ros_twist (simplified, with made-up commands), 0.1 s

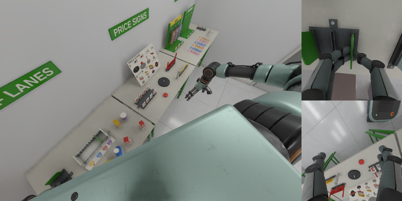R 357 -507 291, 0 0 -100, 0 100 0, 126, tips 0 -75 146, 12 74 147, -12 74 147. L 194 564 57, 6 4 -100, -86 -50 -7, 3, tips 0 11 145, 12 -10 146, -12 -8 147. Base. Camera 113 -28 911, 47 -21 -86, -42 -91 0

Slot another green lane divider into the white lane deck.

right_twist: {linear: {x: 0.000, y: 0.000, z: 0.000}, angular: {x: 0.00, y: 0.00, z: 0.00}}
right_gripper: {position: 0.126}
right_thumb: {thumb_x: 0.000, thumb_y: 0.000, thumb_z: 0.000}
right_index: {index_x: 0.000, index_y: 0.000, index_z: 0.000}
right_middle: {middle_x: 0.000, middle_y: 0.000, middle_z: 0.000}
left_twist: {linear: {x: 0.004, y: -0.001, z: 0.052}, angular: {x: 0.04, y: -0.01, z: 0.04}}
left_gripper: {position: 0.001}
left_thumb: {thumb_x: 0.000, thumb_y: 0.019, thumb_z: 0.002}
left_index: {index_x: 0.000, index_y: 0.010, index_z: 0.000}
left_middle: {middle_x: 0.000, middle_y: -0.027, middle_z: -0.006}
cmd_vel: {linear: {x: 0.000, y: 0.000}, angular: {z: 0.00}}
